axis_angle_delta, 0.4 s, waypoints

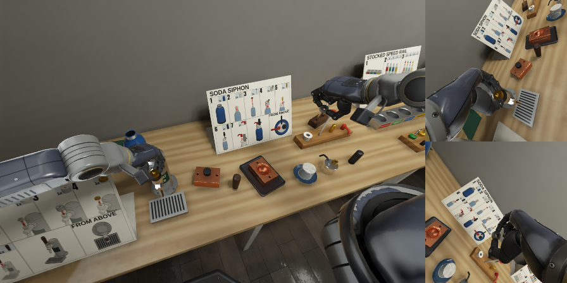R 421 -459 376, 27 -20 -94, 94 27 21, 9, tips 18 29 106, 18 62 108, 6 45 64, -10 42 58, -22 41 52. L 449 54 237, 0 0 -100, -74 67 0, 19, tips 16 -29 124, 24 -63 125, 6 -63 125, -10 -42 56, -22 -41 51. Base. Head -17 49. Camera 108 -25 725, 63 -20 -75, -30 -95 0

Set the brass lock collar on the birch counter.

right position: -0.1 0.0 0.0; rotation: 0.56 0.42 -0.71 0.6; gripper: 0.5; thumb: -0.1 0.2 -0.1; index: 0.1 -0.5 -0.2; ring: 0.0 0.0 0.0; little: 0.1 -0.1 0.1
left position: 0.0 0.0 0.2; rotation: 0.01 0.00 1.00 42.1; gripper: 0.4; thumb: 0.2 -1.4 -0.4; index: -0.1 0.8 -0.3; middle: 0.0 0.7 -0.3; ring: 0.0 0.0 0.0; little: 0.0 0.0 0.0
base: 0.0 0.0 -0.1
head: 0.1 -0.1
